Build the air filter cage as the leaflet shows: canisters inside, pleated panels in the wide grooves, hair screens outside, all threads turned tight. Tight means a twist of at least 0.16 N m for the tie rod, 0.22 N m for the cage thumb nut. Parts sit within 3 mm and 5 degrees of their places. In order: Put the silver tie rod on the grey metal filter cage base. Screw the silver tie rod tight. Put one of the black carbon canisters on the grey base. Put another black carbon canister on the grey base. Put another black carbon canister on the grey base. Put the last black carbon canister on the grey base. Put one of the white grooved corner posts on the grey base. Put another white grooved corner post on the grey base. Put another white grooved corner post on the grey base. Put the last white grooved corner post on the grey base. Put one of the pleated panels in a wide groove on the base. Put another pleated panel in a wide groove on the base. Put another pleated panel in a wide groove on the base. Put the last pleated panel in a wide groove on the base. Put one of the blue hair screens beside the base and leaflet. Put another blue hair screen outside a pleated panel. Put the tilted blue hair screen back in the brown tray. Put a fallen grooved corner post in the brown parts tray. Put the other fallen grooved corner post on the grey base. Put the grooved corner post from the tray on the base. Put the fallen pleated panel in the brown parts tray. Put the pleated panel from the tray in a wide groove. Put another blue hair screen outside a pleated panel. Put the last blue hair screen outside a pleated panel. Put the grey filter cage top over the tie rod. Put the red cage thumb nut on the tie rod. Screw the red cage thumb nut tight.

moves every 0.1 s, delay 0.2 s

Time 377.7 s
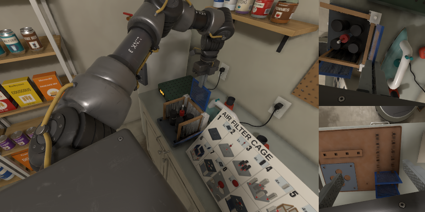C543 R617589193500600500441500581110e615514132 L553608400500600500590500544003e501523368 E554543

L499504500
hold
L500501500
hold
hold
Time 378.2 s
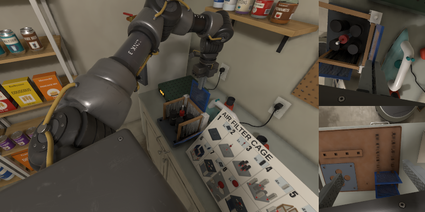C543 R617589193500600500441500581110e615514132 L553610400500600500590500544003e501525368 E554543

hold
L500510500
L500521500
L500531500
L500535500e501525506
L500537500e501528506
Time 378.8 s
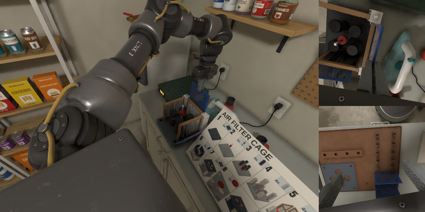C543 R617589193500600500441500581110e615514132 L553616400500600500590500544003e501530370 E554543

L500536500
L500531500
L499526500
L500518500e500515502
L500511500e499513502
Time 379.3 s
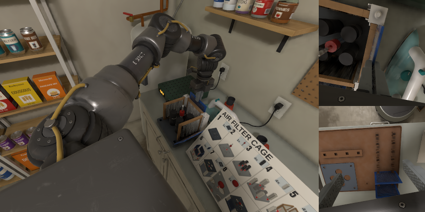C543 R617589193500600500441500581110e615513132 L553633400500600500590500544003e502541371 E554543

hold
hold
hold
hold
L500500500500500500510
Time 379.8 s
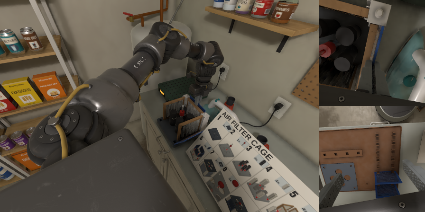C543 R617589193500600500441500581110e615514132 L553637400500600500590500544003e502545372 E554543

L500500500500500500509
hold
hold
L499494500
L499484500
L500473500500499500500
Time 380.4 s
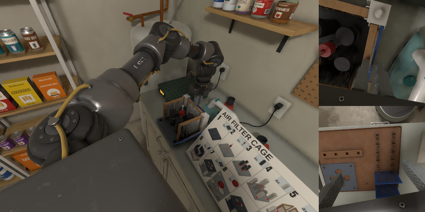C543 R617589193500600500441500581110e615514132 L553637400500600500590500544012e502544372 E554543

L500464499500496500500
L500458498499488500528
L500455497499479500500
L498457494500472500500e495472496
L496459487500469501500e491466494
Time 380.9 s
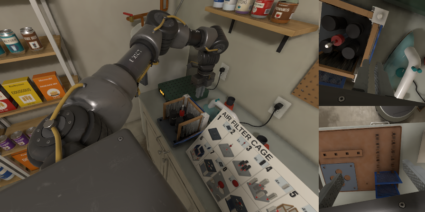C543 R617589193500600500441500581110e615514132 L553618400501600500582500558018e500535371 E554543

L493464479500468501500e486467495
L491471471499468500500e481472497
L490480468499468500500e479477498
L490489469499467500500e482484499
L492495475500471500500e488489499
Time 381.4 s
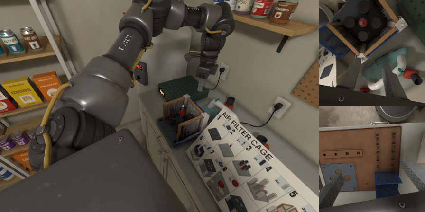C543 R617589193500600500441500581110e615514132 L549602388501600500538500592040e492520370 E554543

L495498482500479500500e492494500
L497500489499487500500e496498500
L499500495
hold
hold
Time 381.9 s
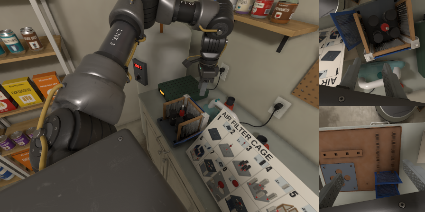C543 R617589193500600500441500581110e615513132 L547600380501600500506500600040e487517369 E554543

hold
hold
B500500496
B500500488
B500500477
R500500498 B500500468
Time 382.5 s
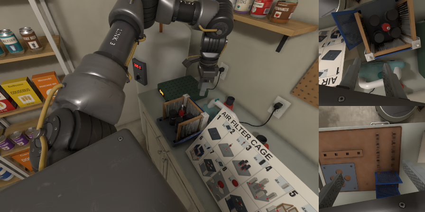C543 R617588193500600500441500581110e615513132 L547600380501600500506500600040e488517369 E554543

L501499498 B500500460
L502499498 B500500453
B500500446
R500500499 B500500438
B500500433
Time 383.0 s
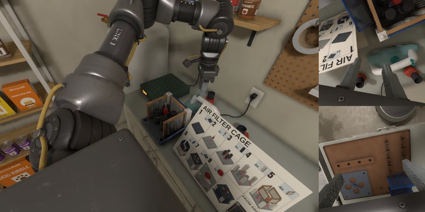C543 R617588193500600500441500581110e615514132 L547600380501600500506500600040e488517369 E554543

B500500429
B500500425
R499500499 L500500499 B500500420
B500500419
B500500419
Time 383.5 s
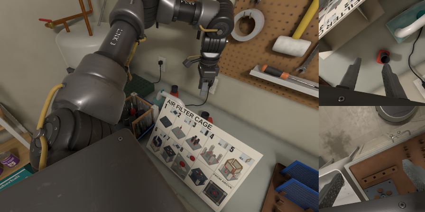C543 R617588192500600500441500581110e615514132 L547600380501600500506500600040e488517369 E554543

B500500419
B500500420
B500500422
B500500426
B500500431
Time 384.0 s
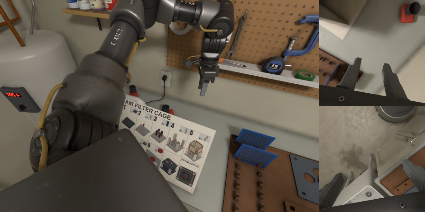C543 R617589192500600500441500581110e615514132 L547600380500600500506500600040e488517369 E554543

B500500436
B500500442
B500500449
B500500456
R500500501 L499500501 B500500464
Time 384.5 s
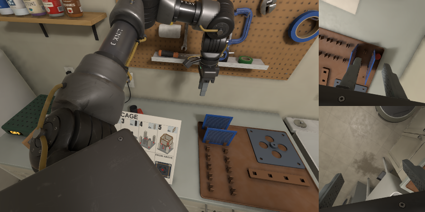C543 R617589192500600500441500581110e615514132 L547600380500600500506500600040e488517369 E554543

B500500472
R500499502 L498500501 B500500481
B500500491
L498500501
R499500501
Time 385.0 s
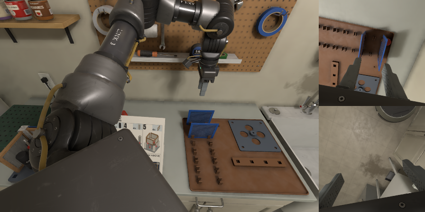C543 R617588193500600500441500581110e615514132 L547600380500600500506500600040e487517370 E554543

hold
hold
hold
L499512505
L498526511500499500500
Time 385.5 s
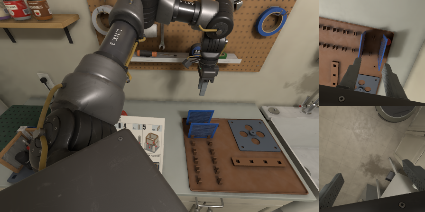C543 R617588193500600500441500581110e615514132 L547600380501600500506500600040e487517369 E554543

L497541518500498500500
L498548522500498500500
L498543519
L498530512501499500500
L499514505501499500500
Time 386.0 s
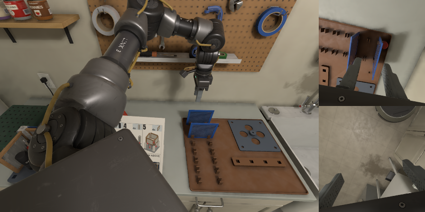C543 R617588193500600500441500581110e615514132 L546619388500600499504501600040e490528373 E554543

hold
hold
hold
hold
hold
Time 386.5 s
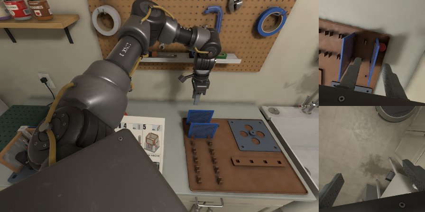C543 R617589193500600500441500581110e615514132 L545623390500600500503500600040e490531374 E554543

L507507502500500500486
L515514504
L526524506
L531531508e536531493
L526537507e532535493
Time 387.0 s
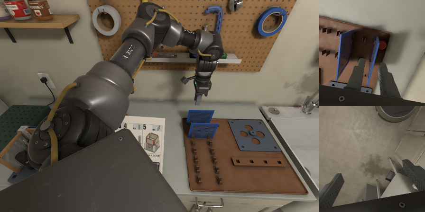C543 R617588193500600500441500581110e615514132 L551628391500600500503500600026e498535372 E554543

L515538504e522529494
L506530502e511520497
L500520500
L499509500
L499503500
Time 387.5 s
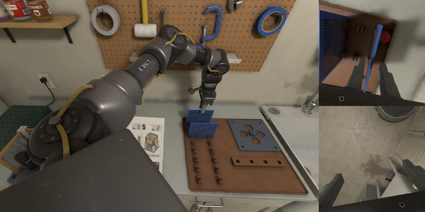C543 R617588193500600500441500581110e615513132 L558644393500600500503500600026e507547370 E554543

hold
L500500500500500500474
hold
hold
hold
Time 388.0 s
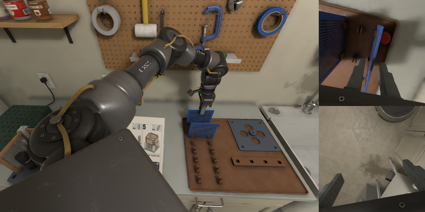C543 R617588193500600500441500581110e615513132 L558645393500600500503500600019e507548370 E554543

hold
hold
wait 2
L500488500
L500473500
L500456500
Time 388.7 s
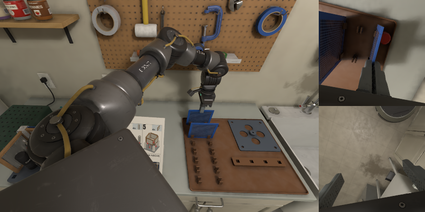C543 R617588193500600500441500581110e615513132 L558644393500600500503500600003e507547370 E554543

L500446499
L500437499
L499436499e498459492
L499435500
L500436500500499501500e502458485
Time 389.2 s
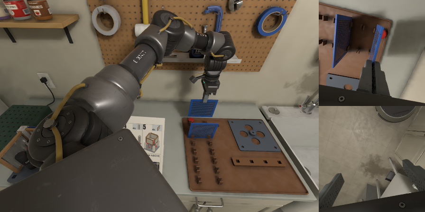C543 R617588193500600500441500581110e615513132 L559619393500600500503500600003e504531369 E554543

L500436500500495500500e504456481
L497437501500490500500e504458479
L487438503500486500500e497460481
L476444506500484500500e488463485
L462457510500483500500e474468492
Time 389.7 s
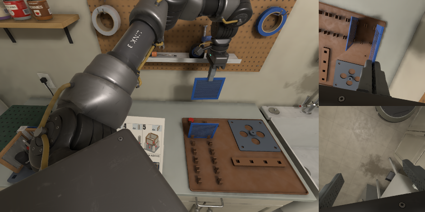C543 R617588193500600500441500581110e615513132 L557587393501600500494500600003e503509360 E554543

L455473512499484500500e466479500
L459487511499487500500e468489505
L471495508500491501500
L486500504500495501500
hold
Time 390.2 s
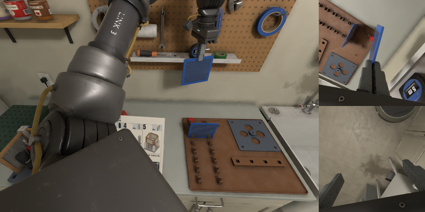C543 R617588193500600500441500581110e616514132 L540570398501600500468501595003e489500360 E554543

hold
hold
hold
L498500501 B500500502
B500500507
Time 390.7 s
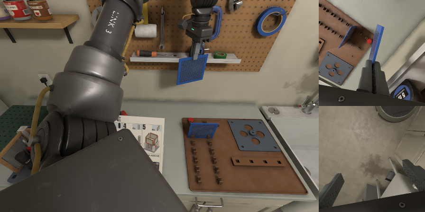C543 R617589193500600500441500581110e615514132 L537570399500600500465500594003e488500360 E554543

B500500516
B500500525
R500500501 L499500501 B500500533
R499499502 L498500501 B500500541
B500500548
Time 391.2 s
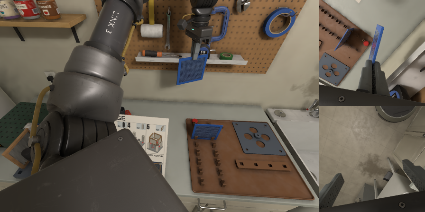C543 R617589193500600500441500581110e616514134 L537570399500600500465500594003e486500360 E554543

L498500500 B500500555
B500500560
R500500500 L499499500 B500500567
B500500571
L499500501 B500500574
